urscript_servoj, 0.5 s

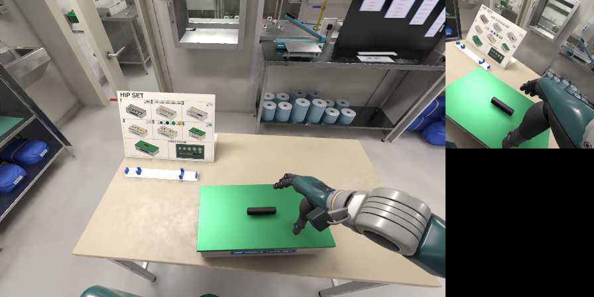R joints 55 64 -65 141 56 -58 50, 381 -51 239, -8 25 -96, 85 52 7, 96, tips 15 -12 123, 21 106 124, 4 106 125, -12 107 121, -28 103 103. Torso joints 772. Base. Camera 126 24 692, 63 24 -74, 36 -93 0
servoj([0.9517, 1.1123, -1.1261, 2.4597, 0.9759, -1.0156, 0.8793])
rq_move(0)
set_thumb([0.015, -0.012, 0.123])
set_index([0.021, 0.106, 0.124])
set_middle([0.004, 0.106, 0.125])
set_ring([-0.012, 0.107, 0.121])
set_little([-0.028, 0.103, 0.103])
set_torso([0.772])
set_base([0.000, 0.000, 0.0000])

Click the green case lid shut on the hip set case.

halt
